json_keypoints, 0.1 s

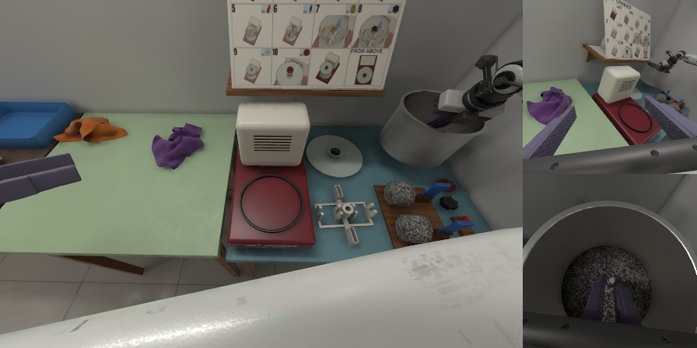R 518 -653 172, 41 -22 -89, -46 -89 1, 16. L 390 273 345, 51 -79 -35, -66 -62 42, 128. Base. Camera 144 -17 594, 56 -10 -82, -19 -98 0
{"right": {"points": [468.8, -627.1, 278.1, 526.2, -637.5, 171.7, 510.0, -669.2, 172.0]}, "left": {"points": [329.1, 367.3, 386.8, 341.4, 227.2, 376.6, 439.5, 318.6, 314.0]}, "base": [0.0, 0.0, 0.000]}

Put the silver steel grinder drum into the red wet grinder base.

{"right": {"points": [443.2, -586.0, 323.9, 501.1, -599.4, 219.2, 493.2, -617.9, 219.2]}, "left": {"points": [326.8, 370.2, 386.1, 339.1, 230.1, 376.4, 437.4, 321.3, 313.7]}, "base": [-0.2, 0.0, 0.000]}
